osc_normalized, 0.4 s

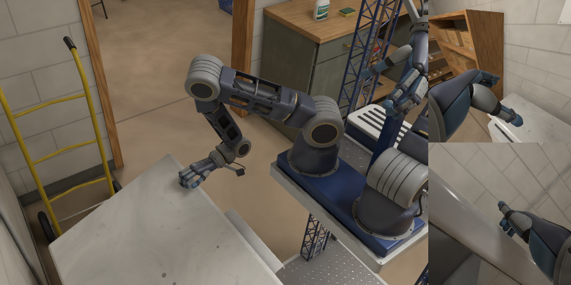R 544 -317 1014, 60 10 -80, 80 -8 59, 0, tips 54 80 67, 20 68 88, 4 71 93, -11 64 88. L 423 136 1605, 65 -34 -68, -47 -88 -1, 81, tips 13 10 103, 18 -89 104, 3 -89 105, -11 -90 102. Camera 957 454 1967, -41 -63 -65, -84 55 0

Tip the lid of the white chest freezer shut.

[-0.200, 0.001, -0.525, -0.003, 0.020, 0.004, 1.00, 0.000, 0.000, 0.000, 0.000, 0.000, 0.000, 0.000, 0.000, 0.000, 0.000, 0.006, 0.002, -0.002, 0.001, 0.001, 0.000, 0.000, 0.000, -1.00, 0.000, 0.000, 0.000, 0.000, 0.000, 0.000, 0.000, 0.000, 0.000, 0.000, 0.000, 0.000]
